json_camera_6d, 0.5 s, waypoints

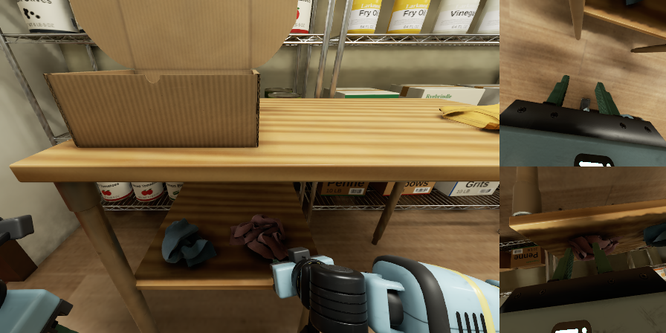R 86 229 456, -15 26 95, -98 9 -18, 36. L -245 222 236, 0 78 63, 100 -1 1, 50. Base. Head 0 28. Camera 923, 0 -88 -47
{"right": {"position": [0.086, 0.229, 0.456], "rotation": [0.133, 0.961, -0.241, -0.980, 0.092, -0.176], "gripper": 0.036}, "left": {"position": [-0.245, 0.222, 0.236], "rotation": [-0.015, -0.627, 0.779, 1.000, -0.011, 0.011], "gripper": 0.050}, "base": [0.000, 0.000, 0.000], "head": [0.001, 0.490]}

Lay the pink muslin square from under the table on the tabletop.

{"right": {"position": [-0.037, 0.201, 0.551], "rotation": [0.005, 0.888, -0.460, -1.000, 0.002, -0.006], "gripper": 0.036}, "left": {"position": [-0.245, 0.222, 0.236], "rotation": [-0.015, -0.627, 0.779, 1.000, -0.011, 0.010], "gripper": 0.050}, "base": [0.000, 0.000, 0.000], "head": [0.002, 0.491]}
